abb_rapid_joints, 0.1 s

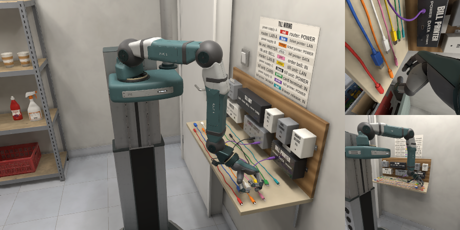R joints -49 80 100 -54 -57, 437 396 920, 67 0 -74, -1 100 0, 10, tips 18 29 107, 18 64 108, 6 43 74. Torso joints 936. Base. Camera 1239 -66 1664, -89 17 -41, 20 98 -3
MoveAbsJ [-48.5,80.4,99.8,-53.8,-56.7], vmax, fine, tool0;
g_MoveTo 9.9;
Set_thumb [17.9,29.1,106.8];
Set_index [17.8,64.5,107.9];
Set_middle [6.3,43.5,74.1];
Set_torso [936.2];
Set_base [0.0,0.0,0.0];

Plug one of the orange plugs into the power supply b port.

MoveAbsJ [-48.4,80.7,99.5,-53.9,-56.7], vmax, fine, tool0;
g_MoveTo 10.4;
Set_thumb [17.9,29.0,106.8];
Set_index [17.7,64.5,108.4];
Set_middle [6.3,43.1,74.1];
Set_base [0.1,0.0,0.0];
